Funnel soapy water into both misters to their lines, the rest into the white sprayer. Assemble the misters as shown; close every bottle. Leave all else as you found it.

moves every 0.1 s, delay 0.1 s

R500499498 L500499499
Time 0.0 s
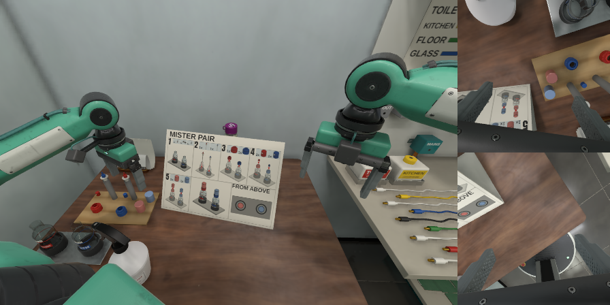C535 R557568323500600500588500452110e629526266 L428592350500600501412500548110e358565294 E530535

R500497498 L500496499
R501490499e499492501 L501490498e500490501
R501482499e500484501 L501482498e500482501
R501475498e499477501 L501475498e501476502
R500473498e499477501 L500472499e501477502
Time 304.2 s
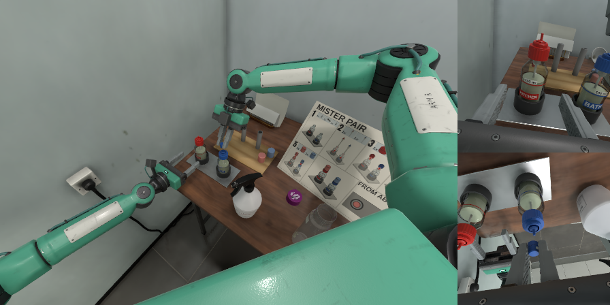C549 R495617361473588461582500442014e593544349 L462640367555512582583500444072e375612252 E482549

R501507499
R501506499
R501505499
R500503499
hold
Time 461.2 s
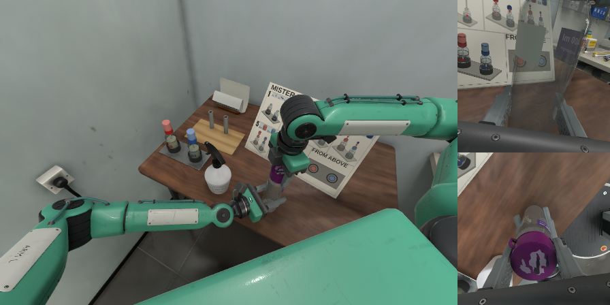C549 R538611328500600501533501406052e630557326 L544638332589510544544499410054e408606289 E482549

hold
hold
hold
hold
hold
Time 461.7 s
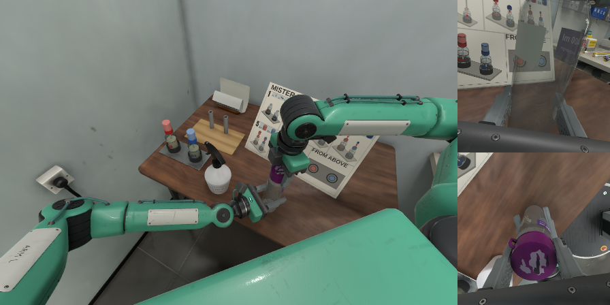C549 R538611328500600501533501406052e630557326 L544638332589510544544499410054e408606289 E482549

hold
hold
hold
hold
hold
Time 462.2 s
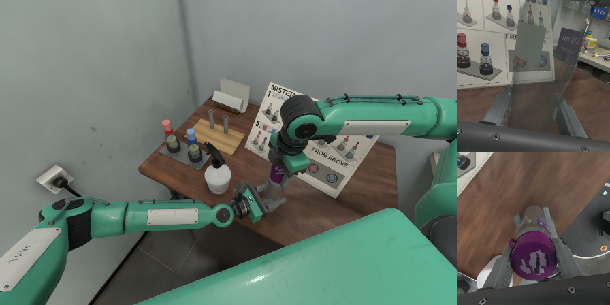C549 R538611328500600501533501406052e630557326 L544638332589510544544499410054e408606289 E482549

hold
L500499500501499500540
L500499500501499500540
L500499499500499501529
hold
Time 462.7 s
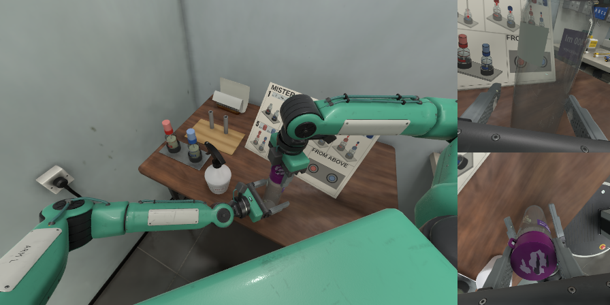C549 R538611327500600500532500405052e630557326 L544638332589510545545500411095e408606289 E482549

L497499498
L486498492
L475496487
L468495484e469497486
L468495483e469497484
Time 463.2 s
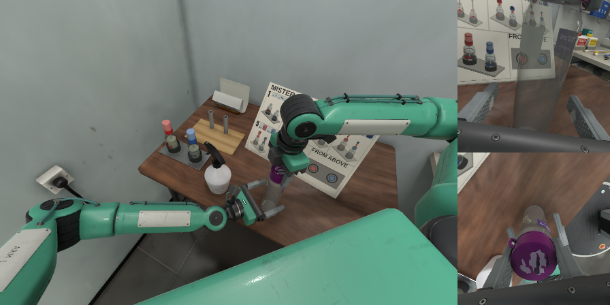C549 R538611327500600499532500405052e630557326 L537638329589511545546500411095e403604287 E482549

L468495483e469498482
R500498499 L470496484e471498482
R500489499 L481497490e482500488
R499480499e499490502 Le494501495
R499473499 L500499498
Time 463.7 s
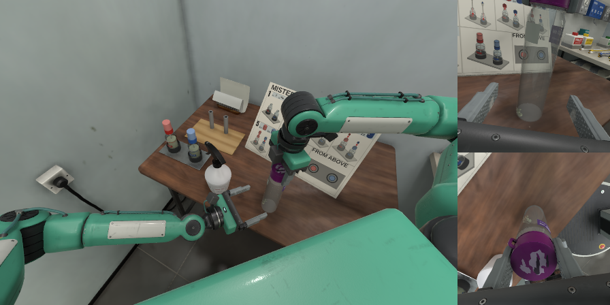C549 R538608327500600500533500405052e631557326 L524636322589511545545500411095e389602280 E482549

R499469499
R499460499
R499452499
R499446499
R499443499
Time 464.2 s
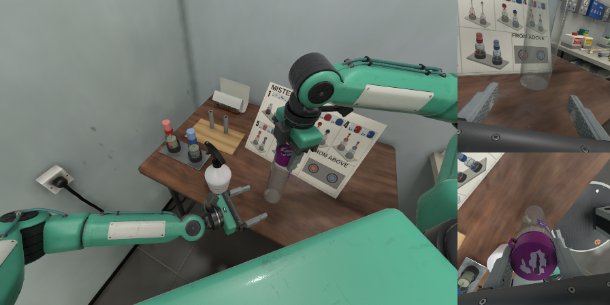C549 R538588327500600500533500405052e630549327 L524636322589511545545500411095e389602279 E482549

R499443499e493470504
R499442499e495460500
R499442499e496454495
R500443500e497456492
R504449506500497500500e500462488
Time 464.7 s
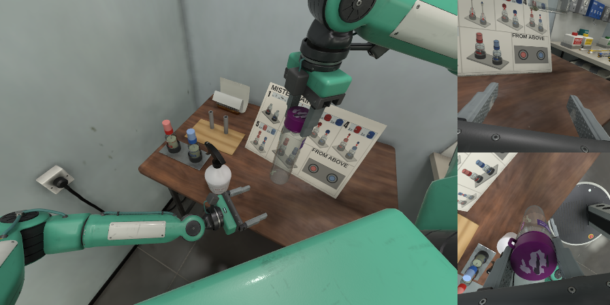C549 R538559328500600500533500405052e627532327 L524636322589510545545500411095e389603279 E482549

R511459515500494500500e505474486
R520472528500488500500e510485484
R527484539501483500500e511499488
R531490544501481500500
R532491545501481500500
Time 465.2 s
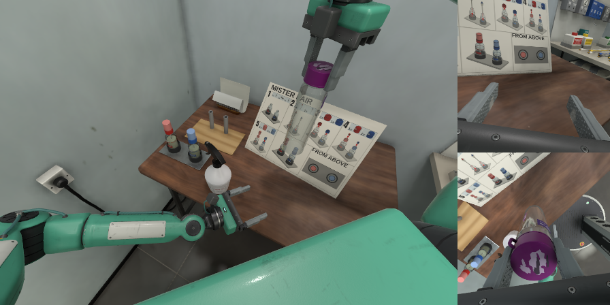C549 R547543341500600499550500414052e630521320 L524636322589511545545500411095e389603279 E482549

R532490545501480500500
R531490544501480499500
R531491544501480499500e499498500
R532491545501480499500e498491498
R532490545501480500500e496489500
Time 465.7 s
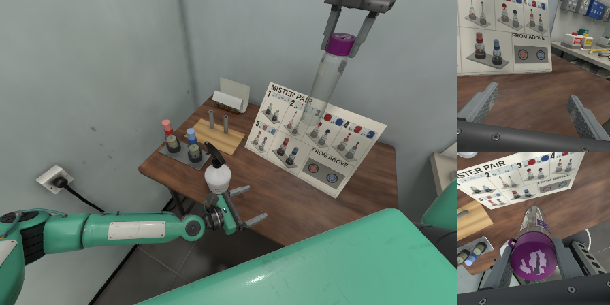C549 R563538365500600499578500437052e632524319 L524636322589511545545500411095e389602279 E482549

R532490545501480500500e493488503
R532491546501480499500e490489506
R531491546502480499500e486490511
R531491545501480499500e483490513 Le500500500
R531490545501480499500e479482512
